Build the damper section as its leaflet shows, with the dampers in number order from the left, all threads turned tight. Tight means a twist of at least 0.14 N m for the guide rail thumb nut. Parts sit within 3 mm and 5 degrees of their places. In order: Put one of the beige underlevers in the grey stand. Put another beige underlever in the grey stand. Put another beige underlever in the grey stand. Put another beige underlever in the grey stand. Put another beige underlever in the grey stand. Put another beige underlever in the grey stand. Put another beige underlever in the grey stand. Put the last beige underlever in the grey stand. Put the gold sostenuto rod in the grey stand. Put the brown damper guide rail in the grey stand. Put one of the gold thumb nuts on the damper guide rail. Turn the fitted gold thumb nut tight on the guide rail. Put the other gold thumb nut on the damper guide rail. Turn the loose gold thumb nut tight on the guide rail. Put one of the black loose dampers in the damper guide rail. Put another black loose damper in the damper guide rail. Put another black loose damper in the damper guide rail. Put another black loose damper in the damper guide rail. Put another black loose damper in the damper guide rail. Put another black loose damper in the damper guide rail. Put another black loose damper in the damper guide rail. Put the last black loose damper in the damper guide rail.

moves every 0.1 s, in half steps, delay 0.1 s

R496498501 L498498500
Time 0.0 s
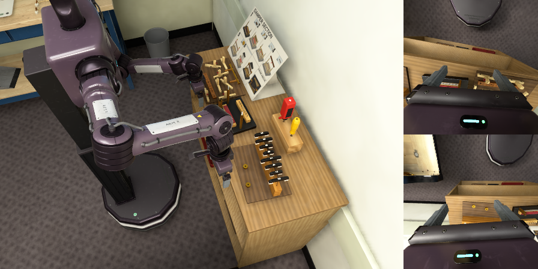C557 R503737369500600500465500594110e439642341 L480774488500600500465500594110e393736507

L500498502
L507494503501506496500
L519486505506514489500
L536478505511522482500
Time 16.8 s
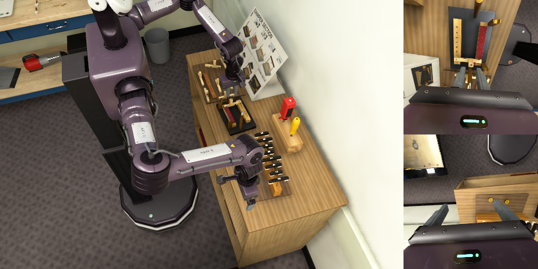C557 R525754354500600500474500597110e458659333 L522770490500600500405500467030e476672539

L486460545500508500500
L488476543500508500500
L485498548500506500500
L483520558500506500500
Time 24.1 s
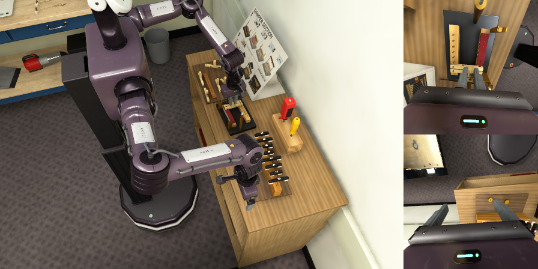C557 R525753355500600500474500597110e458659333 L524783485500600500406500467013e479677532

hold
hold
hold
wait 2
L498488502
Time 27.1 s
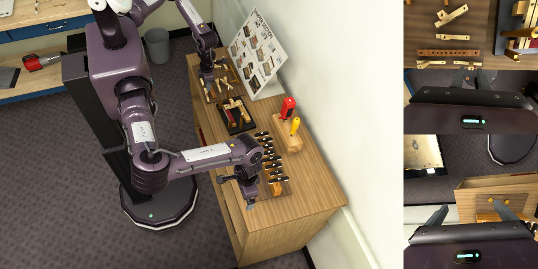C557 R525753355500600500474500597110e458659333 L494784513500600500519500402030e457678565

hold
hold
hold
L498508502
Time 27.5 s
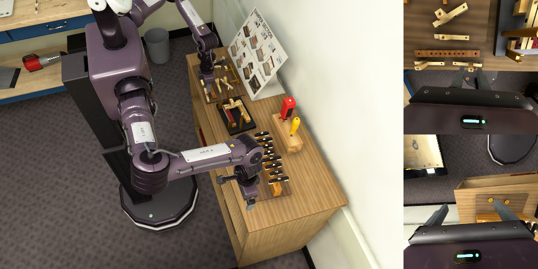C557 R525753355500600500474500597110e458659333 L494785513500600500519500402030e458679565

L498520502
L498526500
L498524500
L498516502
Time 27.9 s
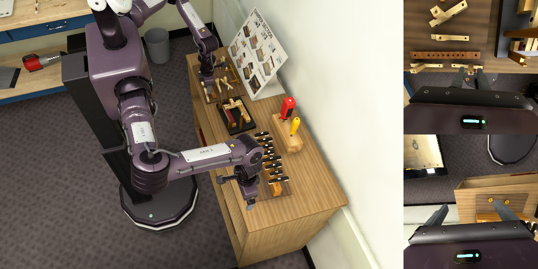C557 R525753355500600500474500597110e458659333 L494790512500600500519500402030e458681565

L498510502500498498470
hold
L496500501500500500500
hold
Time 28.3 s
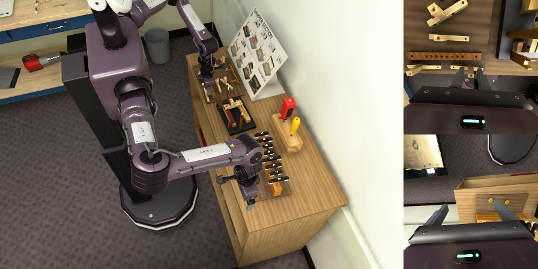C557 R525753355500600500474500597110e458659333 L494792513500600500520500402030e459682564

hold
hold
hold
hold
L498496502
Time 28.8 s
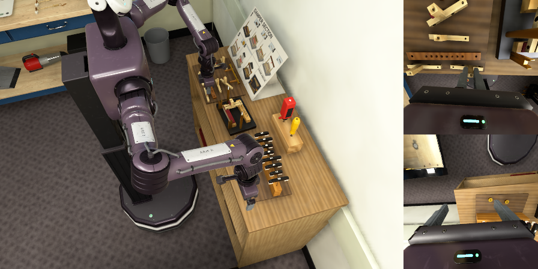C557 R525753355500600500474500597110e458659333 L494792513500600500520500402013e459682564

L498484502
L498464500
L498432500
L500404498
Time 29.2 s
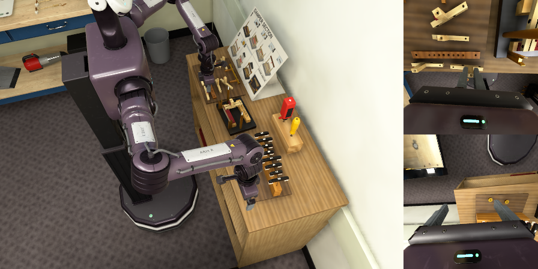C557 R525754355500600500474500597110e458659333 L494786513500600500520500402013e458680565

L506400491
L513412483500502502500
L518436478500510502500
L522456477500520500500e519458472
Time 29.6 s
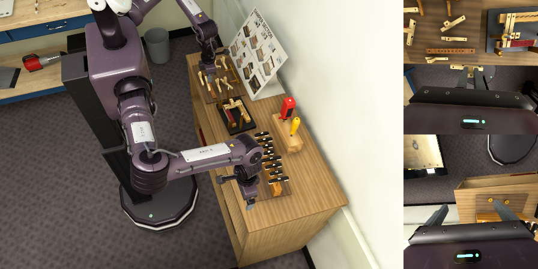C557 R524753355500600500474500597110e458659333 L497766510500600500518500402013e456671566

L527464472500544500500e525448461
L534462465500566500500e530456454
L540464456498580500500e535468447
L547468448498590500500e536470440
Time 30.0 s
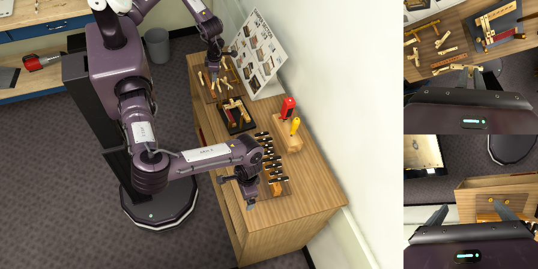C557 R525753355500600500474500597110e458659333 L504758503500600500479500402013e461661558

L549470446500592498500
L547470448500590498500
L542474453500582498500
L537482460500568498500
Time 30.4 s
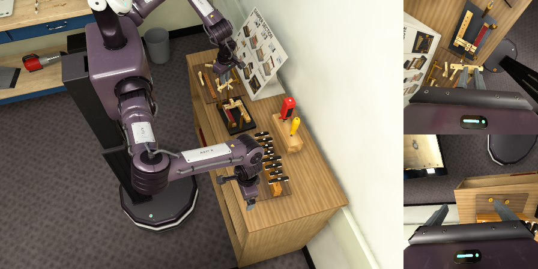C557 R525754354500600500474500597110e458659333 L515751491500600500421500438013e468655544

L533494467500548500500
L529508470498530500500
L523534473498514500500
L520562478
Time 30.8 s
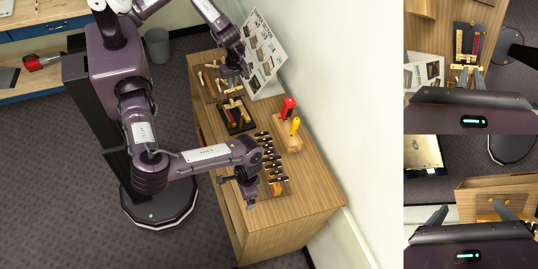C557 R525753354500600500474500597110e458659333 L523752483500600500406500467013e472653533

L512588488
L501600496500500498500
L496584501
L496556503
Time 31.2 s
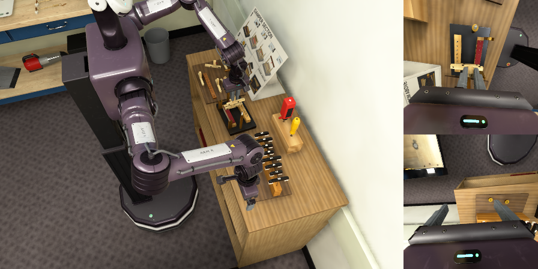C557 R525754355500600500474500597110e458659333 L526773480500600500406499467013e479667527

L496532503
L496516501
hold
L496500503
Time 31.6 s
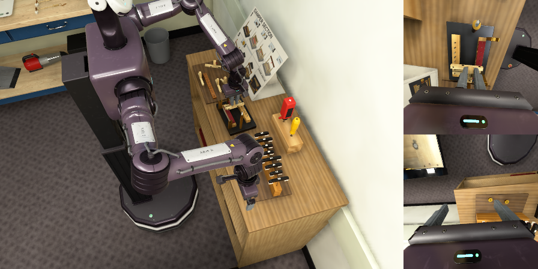C557 R525753355500600500474500597110e458659333 L525778480500600500406500467013e479670527

hold
hold
hold
L496500503
L495502505
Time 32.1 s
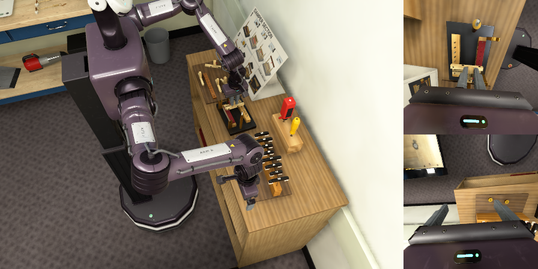C557 R525753355500600500474500597110e458659333 L525778480500600500406500467013e479670527

L495504507
L495506507
L497508505
L498508502
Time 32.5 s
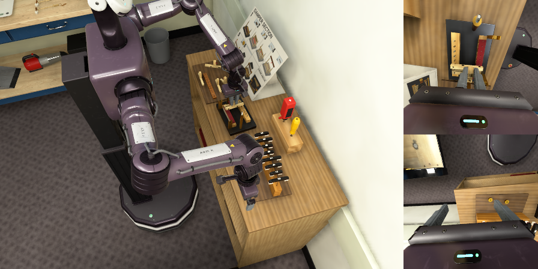C557 R525753355500600500474500597110e458659333 L525779481500600500406500467013e479670527

L498508500
L496508501
L496508501
L496508503
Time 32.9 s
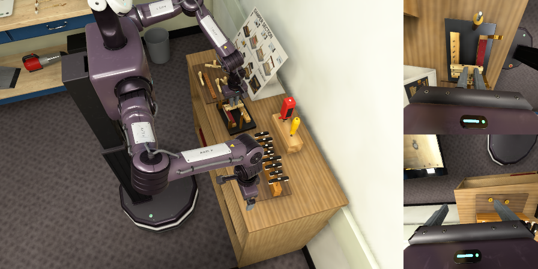C557 R525753354500600500474500597110e458659333 L525781481500600500406500467013e480672527

L498508502
L498506502
hold
hold
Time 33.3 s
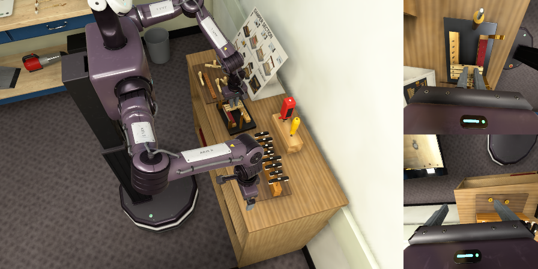C557 R525753355500600500474500597110e458659333 L525783481500600500406500467013e480673527

hold
L498498502
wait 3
L498498500500500500512
hold
hold
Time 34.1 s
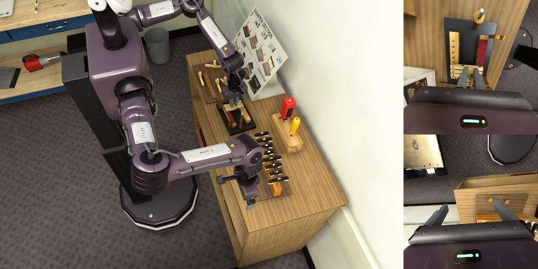C557 R525753355500600500474500597110e458659333 L525783481500600500406500467013e480673526

hold
L496500503
hold
L496494503
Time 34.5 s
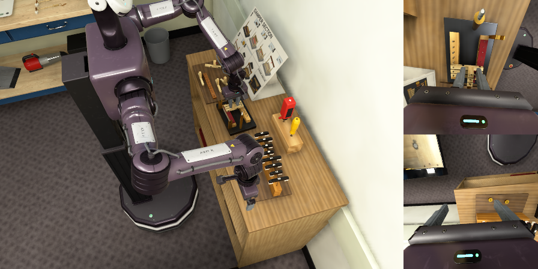C557 R525753355500600500474500597110e458659333 L525783481500600500406500467025e480673526

L496480501
L496458501
L496426503
L494408509500500500505
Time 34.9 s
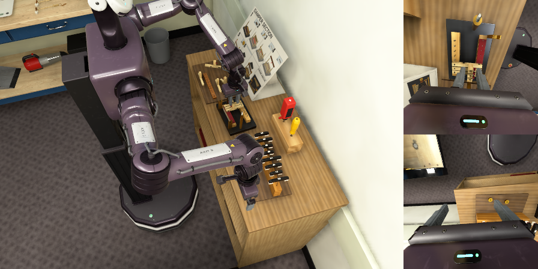C557 R525754355500600500474500597110e458659333 L525777481500600500406500467025e479670528

L488418525
L482440536500496500500
L482466542500486500500
L481486548500472502500
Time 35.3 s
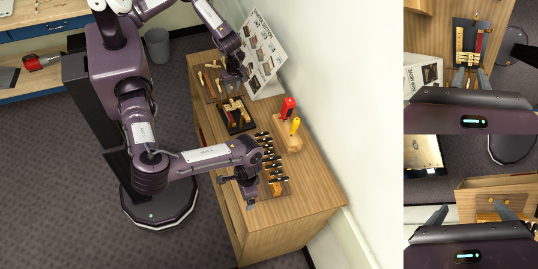C557 R524753355500600500474500597110e458659333 L522760488500600500407500463030e473659537

L480500555500452502500
L475508564500434500500
L469514575500420500500
L467518582500412500500
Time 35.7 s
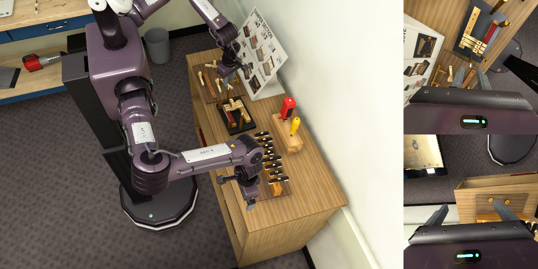C557 R525754354500600500474500597110e458659333 L519761500500600500429500430030e470661546

L465522584500410500500e463522560
L467522582500410500500
L469522575502416500500
L474524566502430500500
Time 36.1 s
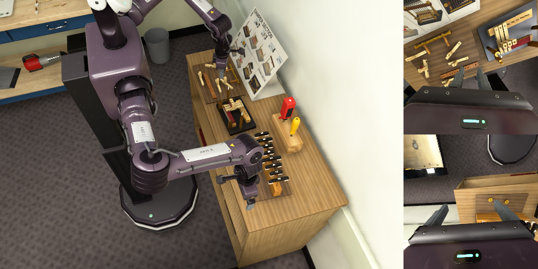C557 R525753355500600500474500597110e458659333 L511766518500600500490500400030e460666560

L479528553500450500500
L483536542500470500500
L484550536500488500500
L487558529
